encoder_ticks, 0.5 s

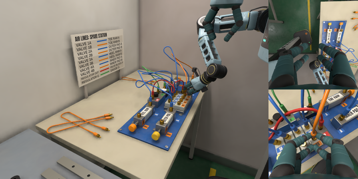R joints 88 13 -131 114 -132 93 71, 402 -138 91, 51 -45 -73, -70 -72 -5, 7, tips 18 -10 131, 19 13 130, -19 5 130, -19 -4 130. L joints 121 59 -86 121 -60 107 51, 347 202 437, 0 0 -100, 96 -28 0, 26, tips 18 21 131, 19 -21 131, -19 -21 131, -19 21 131. Torso joints 842. Base. Camera 457 795 495, 26 -88 -40, -96 -27 -2
3044,2191,560,3342,550,3104,2852,7,18,-10,131,19,13,130,-19,5,130,-19,-4,130,3425,2718,1065,3428,1369,3261,2633,26,18,21,131,19,-21,131,-19,-21,131,-19,21,131,842,0,0,2048

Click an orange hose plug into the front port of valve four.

3037,2188,556,3332,546,3098,2851,0,18,21,110,21,-31,92,-19,-35,93,-19,36,92,3425,2717,1065,3426,1368,3261,2632,26,18,21,131,19,-22,131,-19,-20,131,-19,21,131,842,0,0,2048
